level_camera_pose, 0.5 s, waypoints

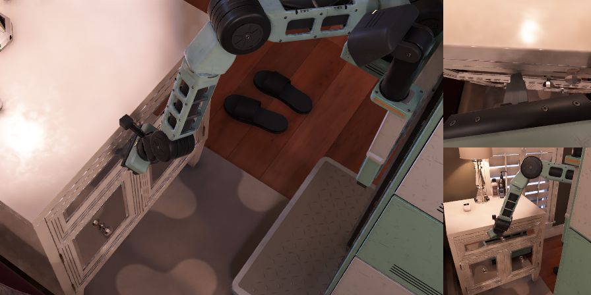R -161 1509 820, -58 77 28, 33 -9 94, 0. Camera 2216, 5 87 49, 100 -6 0
R460877455442577528533491594000

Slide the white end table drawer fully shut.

R469872449441576528533491594040
